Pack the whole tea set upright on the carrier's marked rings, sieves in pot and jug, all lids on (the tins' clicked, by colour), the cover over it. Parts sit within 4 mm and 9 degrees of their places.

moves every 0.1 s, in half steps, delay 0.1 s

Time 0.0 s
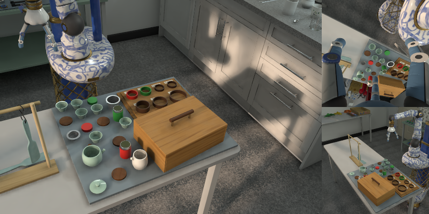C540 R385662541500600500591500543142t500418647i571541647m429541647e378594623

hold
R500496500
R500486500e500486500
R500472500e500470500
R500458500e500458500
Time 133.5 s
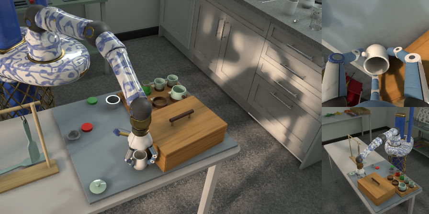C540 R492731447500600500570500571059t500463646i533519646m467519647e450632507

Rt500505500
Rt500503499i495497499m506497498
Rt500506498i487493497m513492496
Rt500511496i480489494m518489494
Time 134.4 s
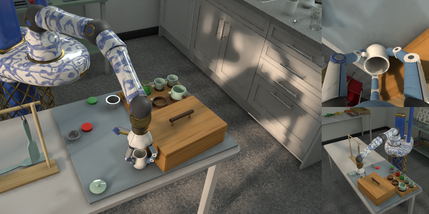C540 R492728447500600500570500571054t500467646i532518646m469517646e451631508

R497404521
R493400542
R491408562500500500500
R490426583e497410579
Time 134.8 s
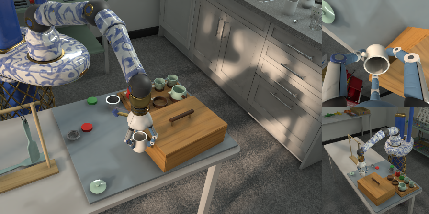C540 R491708453500600499570500571054t500467646i532518646m469517646e450615514

R492446597
R497466610
R500484615
R506498616
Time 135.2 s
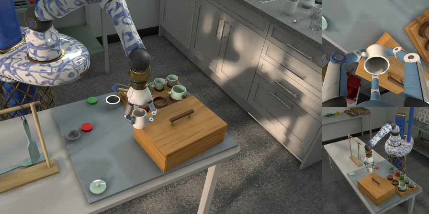C540 R490698473501600499571500571054t500467646i532518646m469517646e449597531

R514510614i481492494m518492494e500476573
R519518611e505490570
R525524609e507500564
R532530605
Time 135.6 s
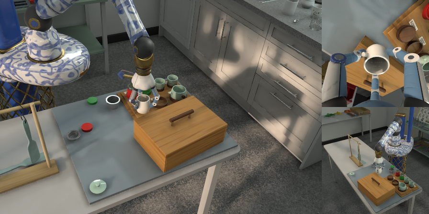C540 R494702500500600499571501571054t500467646i532518646m469517646e449591550

R537536602
R540540600
R544542595m519493494
R549544590e523540549
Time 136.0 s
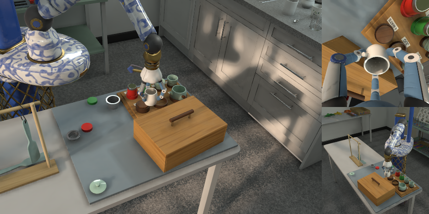C540 R501709518500600499571501571054t500467646i532518646m469518646e451594558

R549544580e524546546
R542540564
R528532541
R514518522
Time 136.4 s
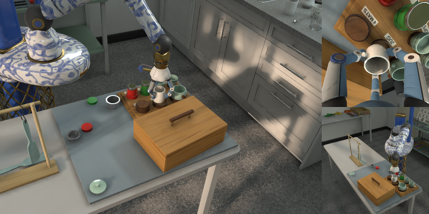C540 R511718534500600499571501571054t500467646i532518646m469518646e456603567

hold
hold
hold
hold
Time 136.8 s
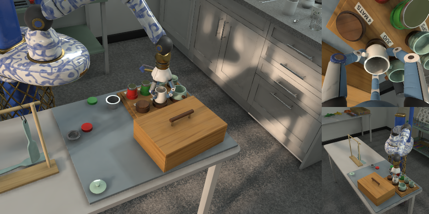C540 R512719536500600499571501571054t500467646i532518646m469518646e456605568

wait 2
R502504499
R502512499502500499500i481493494m519493494
R500524500
R500532500
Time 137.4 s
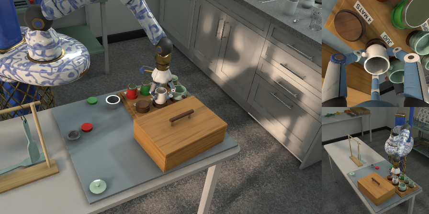C540 R512721535500600500571500571054t500467646i532519646m469518646e457606567

R500526500
hold
R500502500
hold
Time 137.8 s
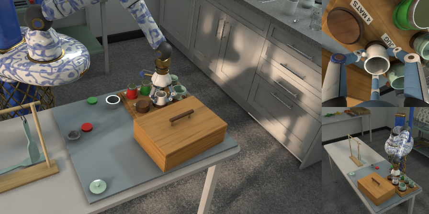C540 R512726535500600500571500571054t500467646i532519646m469518646e458608566

R500500500
hold
Rt500508498i485494496m514495496
R500502500t500503499i495498499m505498499
Rt500499500i501500500m499500500
Rt500499500i501501500m499501500
Rt500498500i501501500m499501500
R500500500t500498500i501501500m498501500
R500494500t500493500i504503500m495503500
R498472501t500488500i509505500m491505500
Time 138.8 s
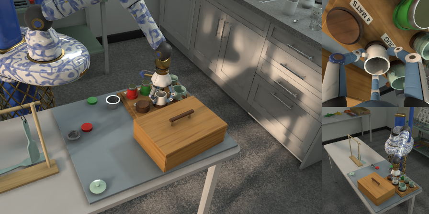C540 R512726535501600500571500571060t500465646i534520646m466519646e459609566

R494450499i507504500m493504500
R477432498500498500500t500493501i504502500
R457430499501494502500e462438511
R423454498499488503500
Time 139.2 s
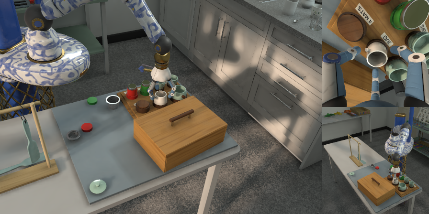C540 R510717535501600500570499571079t500453646i541524646m459524646e455601567

R399484497498482501500
R387504497498478501500
R385510493499478503500
R385518496499478503500
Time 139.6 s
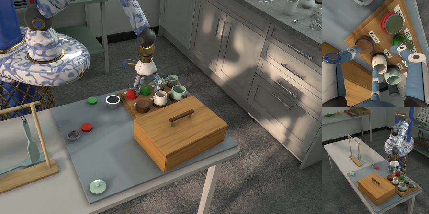C540 R491711534501600499562500579080t500452647i541524646m459524646e445588566

R389524496499478503500e474470469
R394532495499478503500e483480461
R403538494499480503500e492490449
R430538496500488500500e502502447
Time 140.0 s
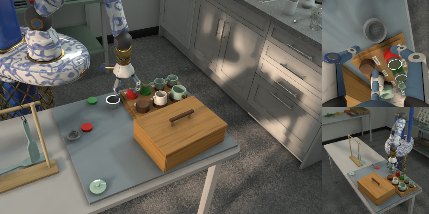C540 R467716534500600499548501588080t500452647i541524646m459524646e439580559

R458536497500494500500e510512456
R481522500e510510475
R494508499
hold
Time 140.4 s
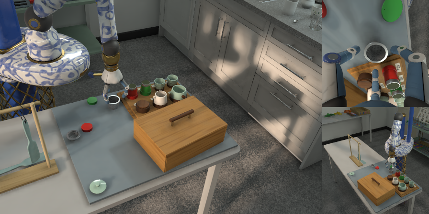C540 R457723533500600499542501591080t500452647i541524646m459524646e440582550

hold
hold
R501512502
R501524502
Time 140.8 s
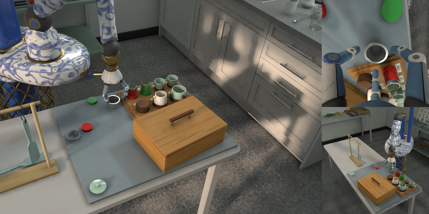C540 R457724533500600499542501591080t500452647i541524646m459524646e440582549

R501520502
hold
R500500500
hold
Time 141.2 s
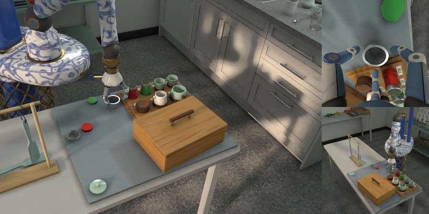C540 R457727533500600499542501591080t500452647i541524646m459524646e443584547

hold
hold
Rt500505500i496497500m504497500
hold
Rt500505500i496497500m504498500
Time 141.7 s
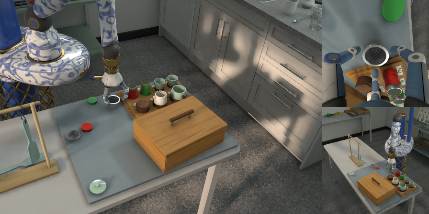C540 R457727533500600499542501591076t500454647i540523647m460523646e443584547

Rt500505500i496498500m504498500
Rt500505500i496498500m504498500
Rt500506500i496498500m504498500
Rt500506500i496498500m504498500
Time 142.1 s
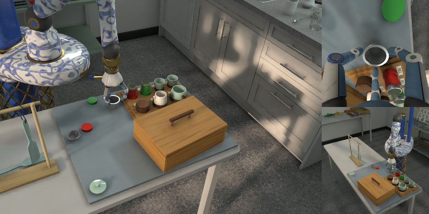C540 R457727533500600499542501591065t500460647i535520647m465520647e443584547

Rt500506500i496498500m504498500
Rt500500499i501500500m504498500
Rt500503499i497498499
Rt500507498i492495498m506496498
hold
R500500500t500506499m507496498
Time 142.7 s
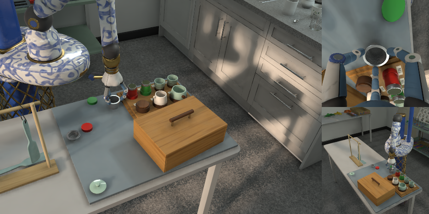C540 R457727533500600499542501591057t500465646i533519646m468519647e443584547

R500500500t500505499i493496499m507496499
R499498498
R499496498
R502484499
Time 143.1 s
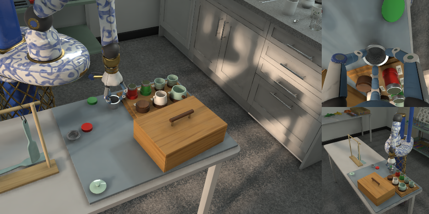C540 R457726533500600499542501591050t500469646i530517646m470517646e442584547

R506464501
R524446497
R550436490501500502500
R578436485
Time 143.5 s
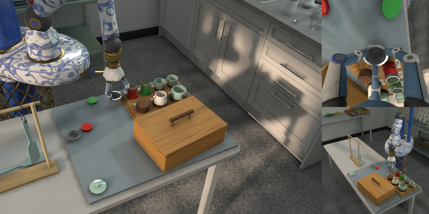C540 R460718532500600499542501591050t500469646i530517646m470517646e439580553

R595446486
R604458490e519520531
R610466495e530530526
R611474504e533536519
